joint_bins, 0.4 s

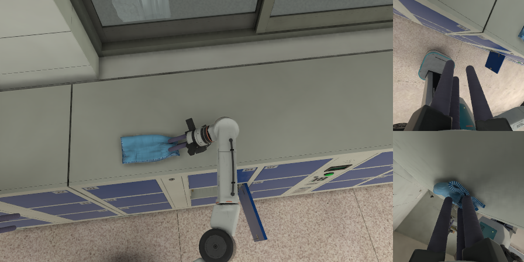R joints 102 43 73 47 15 -114 35, 728 -284 1024, -10 81 -57, 8 -57 -82, 24. L joints 134 70 91 131 -21 -112 -32, 402 197 1143, 24 -24 -94, 66 -67 34, 30. Torso joints 653. Camera 343 -408 2153, 37 3 -93, 6 -100 0

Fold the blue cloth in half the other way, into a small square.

126 126 127 123 129 125 127 20 128 128 128 128 128 128 128 66 128
